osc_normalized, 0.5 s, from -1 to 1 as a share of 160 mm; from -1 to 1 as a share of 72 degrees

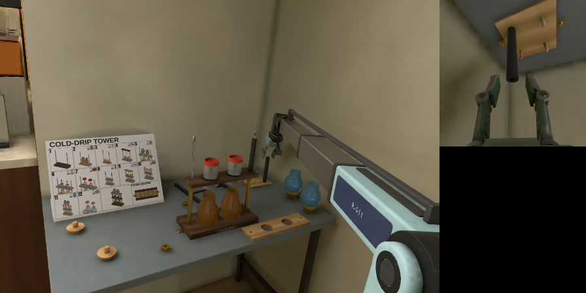R 1052 -529 919, 44 -16 -88, 35 94 0, 41. Camera -78 466 1433, 81 -50 -32, -50 -86 9

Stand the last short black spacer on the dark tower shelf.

[0.000, 0.000, -0.081, 0.000, 0.000, 0.000, 0.15]
